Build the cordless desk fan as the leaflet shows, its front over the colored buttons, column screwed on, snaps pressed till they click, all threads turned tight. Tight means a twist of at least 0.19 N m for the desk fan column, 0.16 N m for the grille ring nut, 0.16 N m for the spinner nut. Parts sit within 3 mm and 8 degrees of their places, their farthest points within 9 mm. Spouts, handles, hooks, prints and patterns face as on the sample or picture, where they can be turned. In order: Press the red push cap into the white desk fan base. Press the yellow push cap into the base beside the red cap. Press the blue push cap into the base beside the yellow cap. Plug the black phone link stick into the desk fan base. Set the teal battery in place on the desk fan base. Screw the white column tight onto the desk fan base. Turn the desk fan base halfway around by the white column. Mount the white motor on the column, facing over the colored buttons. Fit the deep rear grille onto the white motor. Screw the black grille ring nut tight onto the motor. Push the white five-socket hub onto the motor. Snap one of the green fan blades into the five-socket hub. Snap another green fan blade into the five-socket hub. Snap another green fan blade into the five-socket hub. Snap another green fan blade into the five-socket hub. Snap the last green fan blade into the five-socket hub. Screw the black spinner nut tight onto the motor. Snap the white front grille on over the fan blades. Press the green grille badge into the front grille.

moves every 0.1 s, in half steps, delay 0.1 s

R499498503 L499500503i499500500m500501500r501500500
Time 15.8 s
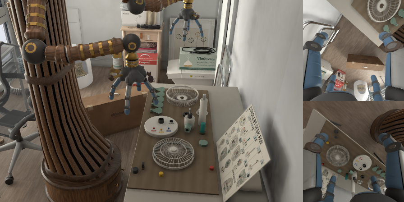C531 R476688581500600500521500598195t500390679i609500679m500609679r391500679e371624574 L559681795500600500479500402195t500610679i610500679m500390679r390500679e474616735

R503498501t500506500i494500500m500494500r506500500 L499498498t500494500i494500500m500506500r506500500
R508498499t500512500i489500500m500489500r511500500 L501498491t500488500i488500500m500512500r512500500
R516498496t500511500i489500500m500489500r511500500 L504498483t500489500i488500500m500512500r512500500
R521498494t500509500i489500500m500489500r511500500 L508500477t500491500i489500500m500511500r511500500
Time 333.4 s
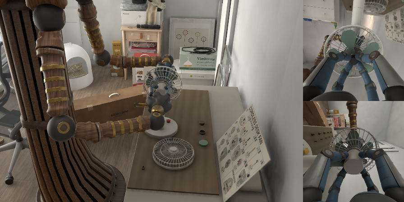C531 R510700620511502599572431494050t500466678i535499678m500536677r465500678e407679511 L514700650487500401568572491022t500521678i521496677m495479678r479504678e419695721

Rt502534479i454497471 L498498501t499477486i470512480m511533477
Rt502534479 L498498501499500496500t499477486r534489477
Rt502534479 Le503498510
Rt502534479i453497470 Lt499477486i470513479m512533477r534488476
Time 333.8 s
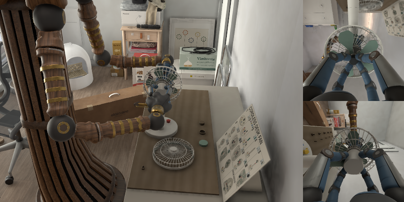C531 R510700619511502599572431494050t500466678i535499678m500536677r465500678e407679511 L514700650487500401571570491022t500521678i521496677m495479678r479504678e419695721

Rt502534479i454497470 Lt499477486i470514479m513533477
Rt502528484i461498478m502467482r531497484 Lt499481489i474509483m508529481r529492481
R499500496t501511495i484499494m501486495r513497495 L497500503t500493496i490504495m504511494r511496494
R498500494t500499500i500500501m500500501r500500501 L497500505t500501500i500499500m499500500r499500500
Rt500499500i501500500m500501500r499500500 Lt500501500i501500500m500499500r499500500
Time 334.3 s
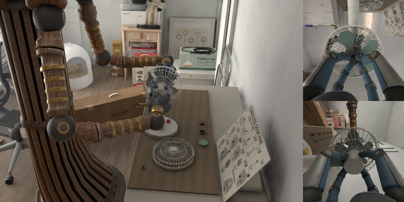C531 R510700619511502599572431493053t500465678i537499679m501537678r465501678e407679511 L514700650487500401571570490024t500522678i522495678m495478678r478504678e419695722

Rt500499499i501500499m500501499r498500499 L499498504t500501500i501501500m501498500r499499500
R495498491t500499500i501500499m500501499r498500499 L498498509t500502499i502501499m501498499r499499499
R495498483t500495499i504500499m500504499r495499499 L499498519t500505499i505502499m502495499r495499499
R494498462t500487500i511500499m500513500r489499500 L502500535500500500500t500511500i512503500m503489500r488498500
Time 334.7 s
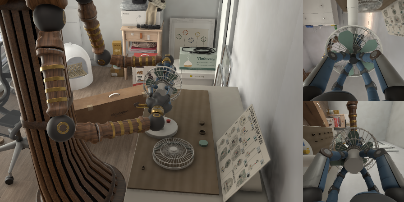C531 R510700617511502599573432493058t500462678i539500678m501539678r462501678e407679510 L514700652487500401572569490030t500525678i524496677m495476678r476504678e419694723

R491496440i511500500m500512501r489499501e488486479 L508500550501500504500t500515501i516503501m504484501r484497501
R489492416t500492501i508500501m499508501e483478469 L528498556499500519500t500518501i519503501m503481501r481497501
R487488404m499502501r496500501e480476466 L554496558497498534500t500518501i519502501m502480501r481498501
R489482401e482476466 L573496540499498542500t500518500i520501500m501481500r481499500
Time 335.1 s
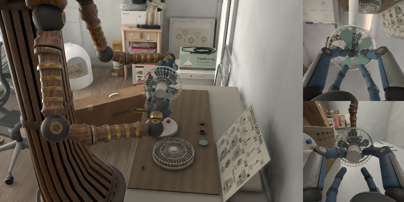C531 R508699600511502599573431493080t500450679i550500679m500550678r451500679e402674504 L521700664487497401561578490070t500546679i544500678m499456679r456500679e426689733

R488474408e484474467 L586496517500496546500t500518500i519500500m501481500r481500500
R490468412e487472468 L591496499501496548500t500518500i519500500m500481500r481500500
R488458406e488468466 L599498482504494553500t500518500i519500500m500481500r481500500
R487450396e487464462 L609502465510494559500t500518500i519500500m500481500r481500500
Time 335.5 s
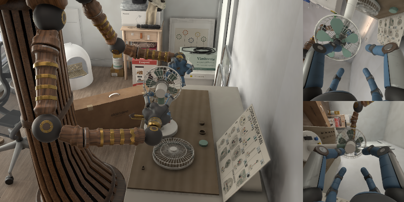C531 R506690577511503599573432494080t500450679i550500679m500550679r451500679e397668496 L545699664491495401524597493121t500571679i570500679m500430679r431500679e447680741

R485444388e487460460 L611508446517494566500t500518500i519500500m500481500r481500500
R485442388e489458460 L610512425523492573500t500518500i519500500m500481500r481500500
R486444400e495462466 L597518408530490577500t500518500i519500500m500481500r481500500
R490452420e499468473 L578526393534490578500t500516500i516500500m500484500r484500500
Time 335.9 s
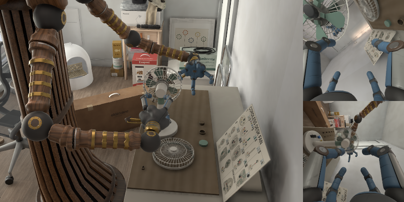C531 R504680555511503599573432494080t500450679i550500679m500550679r451500679e393659487 L566702650493506400476597508161t500591679i590500679m500410679r410500679e472666737

R493466446e503478482 L555530385540488574500
R494480471e507488490 L531534381547486570500i504500500
R495488489 L509534385549482563500t500500499
L488532391550482552500e552448479
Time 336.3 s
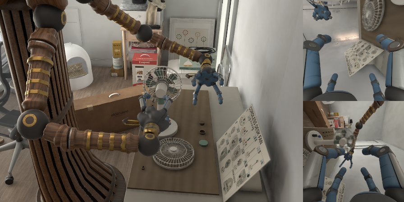C531 R503675547511502599573432494080t500450679i550500679m500550679r451500679e392655484 L575710624491534406430565530181t500601679i600500679m500400679r400500679e488655728

L471532396552482544500t500499500e556438476
R499498502 L459530406550480536500e555434474
L451530414547480528500e555430468
L447528422548480524500
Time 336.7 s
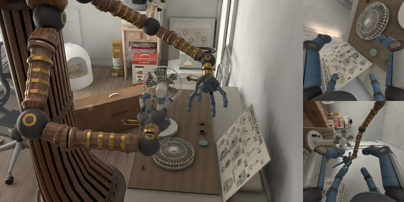C531 R503675547511502599573432494080t500450679i550500679m500550679r451500679e392655484 L567717603489562423411529536180t500600679i600500679m500400679r400500679e499641723

L439526424547480520500
L434524429546480516500
L432524434545480512500e549414403
L429524439542478509500e542416391
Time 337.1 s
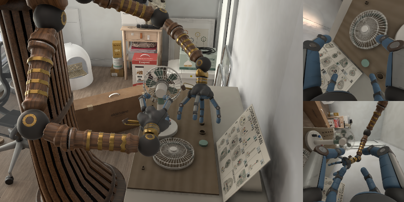C531 R503675547511502599573432494080t500450679i550500679m500550679r451500679e392655484 L552725586490586450403504526180t500600679i600500679m500400679r400500679e511623707

L427524442541478505500
L425526446542478503500e514454371
L416532447546474500500e496486366
L412540446547472497500e477526365
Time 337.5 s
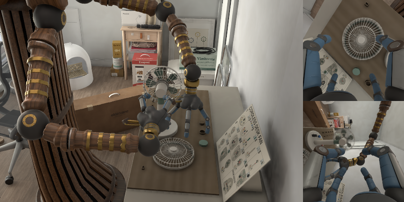C531 R503675547511502599573432494080t500450679i550500679m500550679r451500679e392655484 L536732574495598479400497508180t500600679i600500679m500400679r400500679e515612681

L423554457542482494500e462556380
L442566473535494492500
L466558489522498496500
L485536498508500498500
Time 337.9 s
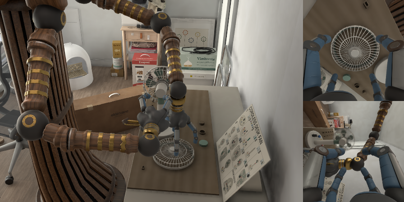C531 R503675547511502599573432494080t500450679i550500679m500550679r451500679e392655484 L526744569500600499400500502180t500600679i600500679m500400679r400500679e507622659

L497516505
L498504507
L497498505500500500500
L498498501
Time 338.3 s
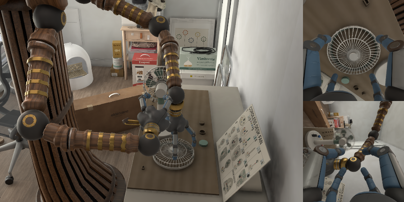C531 R503675547511502599573432494080t500450679i550500679m500550679r451500679e392655484 L526746570500600500400500502180t500600679i600500679m500400679r400500679e506623658

hold
hold
Lt500503499i504500499m500496499r496500499
Lt500514495i515500495m500485495r485500495
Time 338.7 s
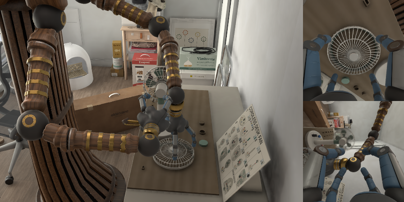C531 R503675547511502599573432493080t500450679i550500679m500550679r451500679e392655484 L526746569500600500400500502181t500600679i600500679m500400679r400500679e506623658

Lt500528488i528500489m500472489r472500489
Lt500530483i533500484m500467484r467500484
Lt500523485i525500486m500475486r475500486
hold
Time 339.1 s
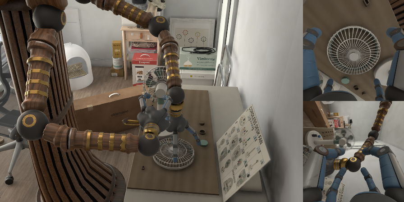C531 R503675547511502599573432494080t500450679i550500679m500550679r451500679e392655484 L526746569500600500400500502195t500633663i633500665m500367665r367500665e506623658

Lt500504496
Lr498500499
Lt500496503i499500501m500501501r501500501
Lt500493507i494500503m500506503r506500503
Lt500495505r506500503
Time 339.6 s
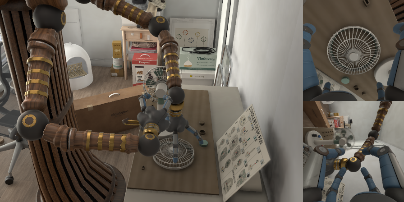C531 R503675547511502599573432494080t500450679i550500679m500550679r451500679e392655484 L526746569500600500400500502195t500635661i635500663m500363662r363500662e506623658

Lt500497503m500505502r505500502
Lt500499500i499500500m500501500r501500500
Lt500493504i491500505m500509505r509500505
Lt500499501i499500501m500502501r502500501
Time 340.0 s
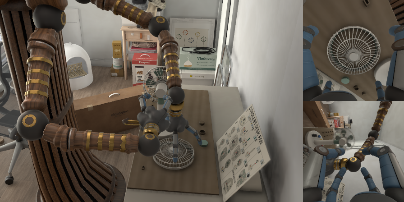C531 R503675547511502599573432494080t500450679i550500679m500550679r451500679e392655484 L526746569500600500400500502195t500629666i629500666m500370666r370500666e506623658

Lt500496502i492500504m500508504r508500504
Lt500502499i503500498m500498499r498500499
L497506503
L497518503
L497534505
